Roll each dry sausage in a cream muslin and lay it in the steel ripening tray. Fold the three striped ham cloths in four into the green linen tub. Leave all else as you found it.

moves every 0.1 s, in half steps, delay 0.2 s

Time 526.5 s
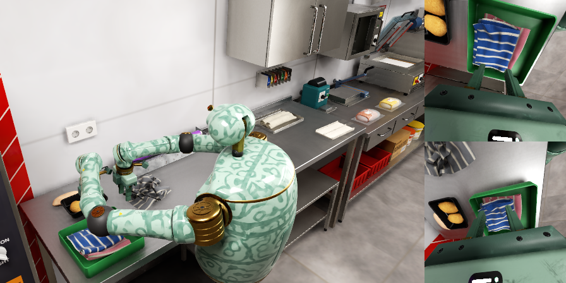C529 R420730546490599505566510426044e482688587 L395730523491599504566509426044e428683454

hold
hold
hold
B500500499
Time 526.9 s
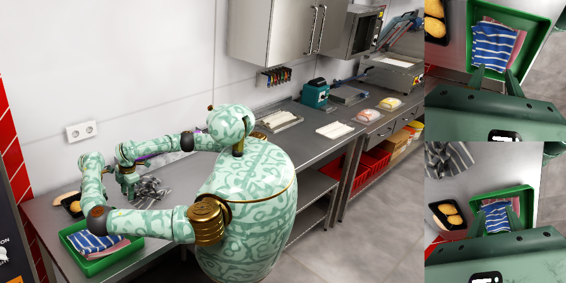C529 R422730546491599504566509426044e483688588 L396730523491600504566509426044e428683453

B501499492
B501497478
B502495461
B503493446
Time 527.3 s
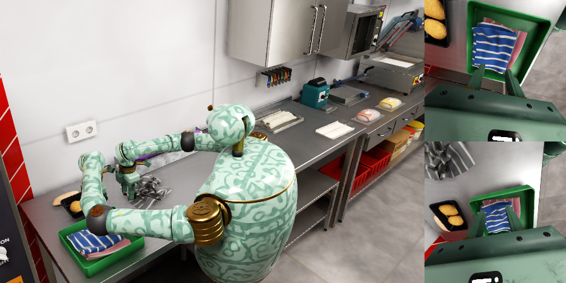C529 R423730548491599505565509425044e483688589 L397730525491600505565509425044e428683455

B504492436
L502500500 B504491429
B504491427
B504491429
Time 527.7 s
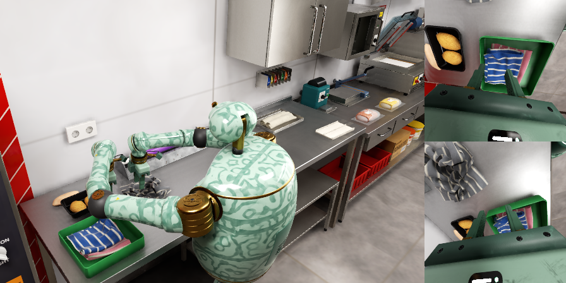C529 R433730569492599506552509415044e497688598 L403730551492600506552509415044e423683473

B504492433
B503493443
B502495457
B502496473
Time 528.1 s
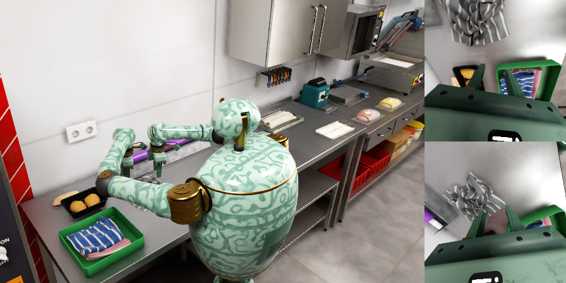C529 R450730592493599507534509407044e519688608 L417730580493600507534509407044e421683500

hold
hold
hold
hold
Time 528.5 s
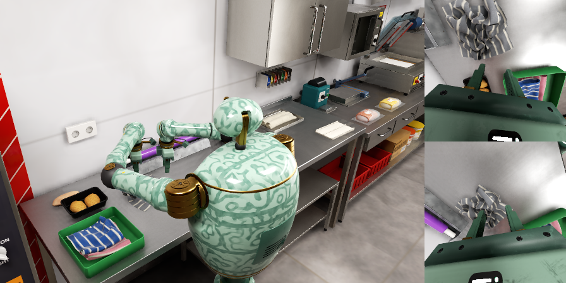C529 R457730599493599508528509404044e529688611 L423730589494600507528509404044e422683513

hold
hold
hold
hold
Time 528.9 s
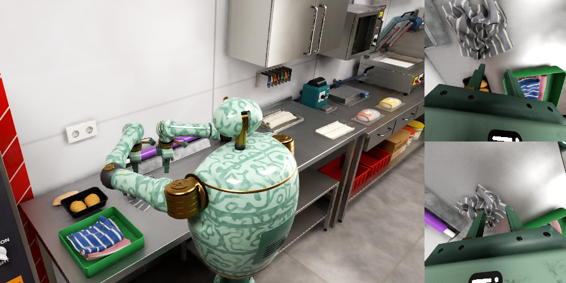C529 R456730599494599508528509405044e529688611 L423730588494600508528509405044e422683512

R503508505500494500500 L501508494500494500500
R507520514500486498497 L502520488500486498497
R508528520500482498500 L503528484498482498500
R508532522500480498500 L502532482498480498500
R509534524500478498500 L502536482498478498500
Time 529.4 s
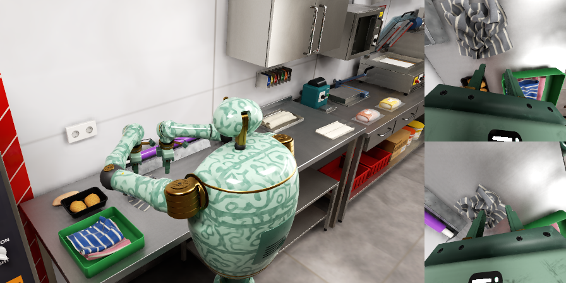C529 R457732600494600508533509406041e530689611 L423732587494600507533509406041e421684511

R511536525502476498496 L502536480498476498496
R511536525502476500500 L502536480499476496500
R511538527500476500500 L502538480501476496500
R509534526500478498500 L502536482500478498500
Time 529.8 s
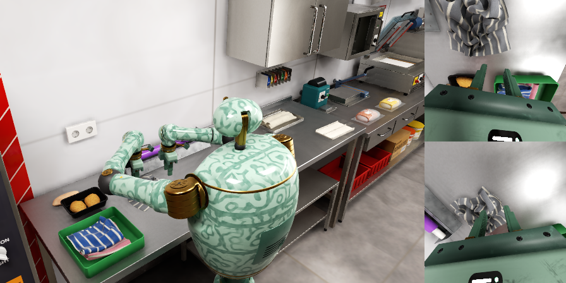C529 R459739605494600507547509412037e532695611 L423739584495600506547507412037e420687508

R508532522502480498497 L502532482498480498497
R508528520502480498500 L501528484498482498500
R509524516500484498500 L501524486498484498500
R504514509500490500500 L502514490500490500500
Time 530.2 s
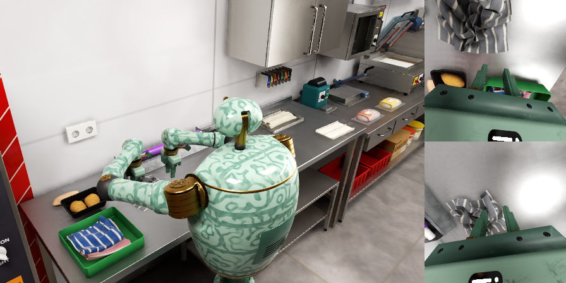C529 R460747610494600507561509421034e535700611 L424747580496600505561506421034e419691505

L503504496500496500500
hold
hold
R502504502500498500497 L502504502500498500500
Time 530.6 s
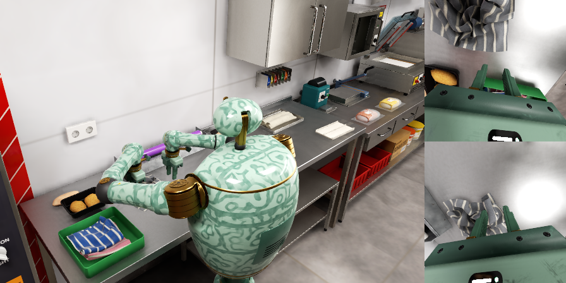C529 R461750613494600506567509426034e536702611 L424750578496600504567506426034e419693503

R504510503500494500494 L504510503500494498500
R504512503500492498500 L505514505498492498500
R502514502500490498496 L507514506498490500500
R502516502502490500500 L507516506498490500500
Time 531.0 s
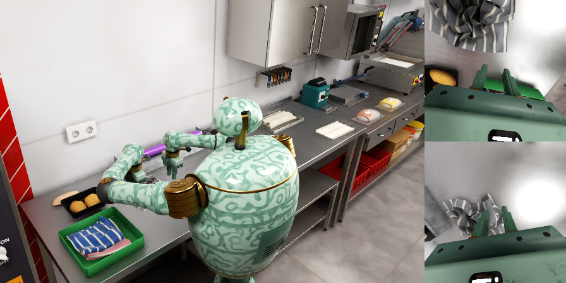C529 R462751613494600506568509428028e537702611 L424751579497600504568505427034e419693504

R504516503502490500496 L507518504500490498500
R503516505500488500500 L507518504500490498500
R501518504500488500495 L507518506498488500500
R501520504502488498500 L505518505498488500500
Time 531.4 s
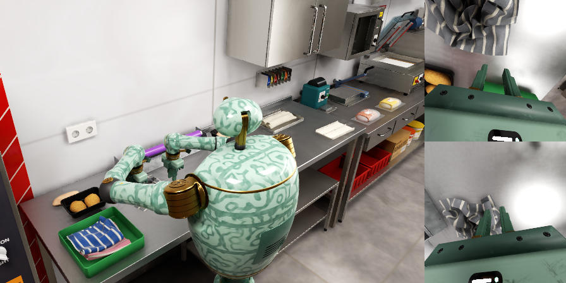C529 R462754614494600507573509433020e537704610 L425755580498600503573503432034e421695506

R501522504502488498495 L507520506498488498500
R502522502500486500500 L507522506498488498500
R502522502500486500500 L507522506498486498497
R501520504502486500500 L505522505498488500500
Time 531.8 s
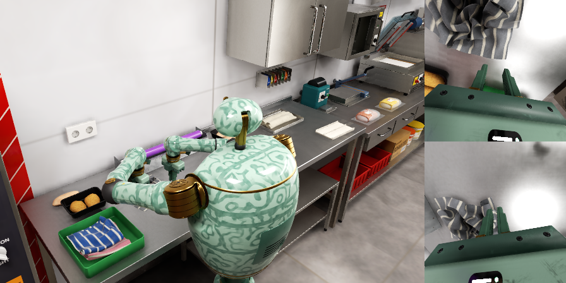C529 R462759615495600507579508439010e537706609 L427759581499600501579502438034e423696508

R499522504502488500497 L505522505500488500500
R500522502 L505522505
R498522502500498500500 L505520505500498498500
R498522502 L505520505
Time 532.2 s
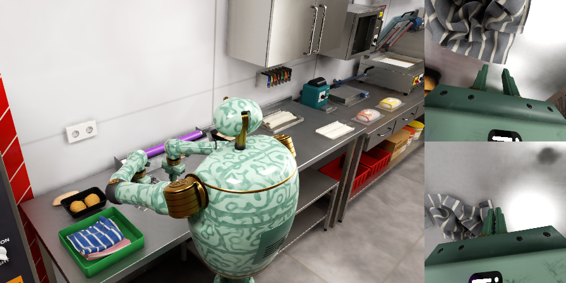C529 R462763616494600507585509448004e538708608 L428764582499600500584500446031e425699510

R499524504 L505522505500500500500
R499524504 L504522503
R500522502500500500505 L502520500
R498522502500500500505 L500520500
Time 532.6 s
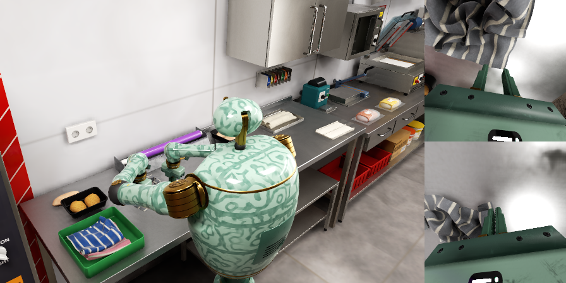C529 R462768617494600507585509448004e537710606 L429768583500600500585500447031e427701512

R498522502500500500505 L502522500
R498518502500500500505 L502520500
R496514501500500500505 L500516500
R493508503500500500505 L500510500
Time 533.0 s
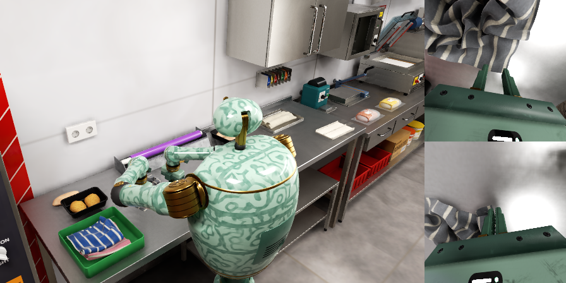C529 R461773617494600506585508448004e536711605 L429773584500600500585500447031e429703512

R489504504 L500506498
R486500507
R488500510
R492498507 L500500500
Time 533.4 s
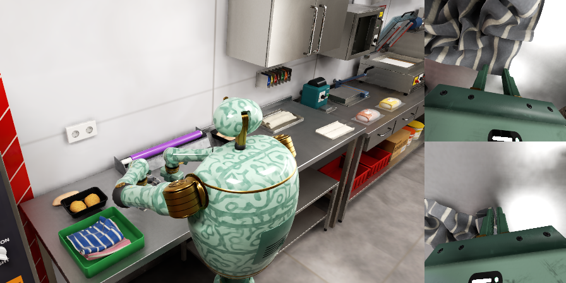C529 R460776618495600506585508448008e533711603 L429775584500600500585500447031e430705513

R498498502502500500503
R500498498502500500503
R500500498500500500495
hold
